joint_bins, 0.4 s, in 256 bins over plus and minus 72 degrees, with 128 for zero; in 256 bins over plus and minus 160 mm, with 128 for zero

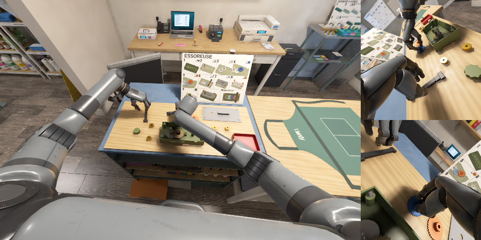R joints 38 12 -54 80 12 -64 47, 607 62 40, 0 0 -100, 95 30 0, 10, tips 17 33 124, 25 59 125, 6 59 124, -14 43 56. L joints 37 46 -27 71 90 -78 -69, 612 286 71, 0 0 -100, -18 98 0, 25, tips 17 -26 124, 25 -68 124, 6 -67 125, -13 -40 67. Torso joints 747. Base. Head 6 53. Camera 124 8 643, 60 6 -80, 10 -99 0

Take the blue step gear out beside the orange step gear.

128 128 128 128 128 128 128 28 127 115 132 129 136 130 128 134 130 128 128 128 128 128 128 128 128 128 128 67 128 128 128 128 128 128 128 128 128 128 128 128 128 128 128 128 128 128
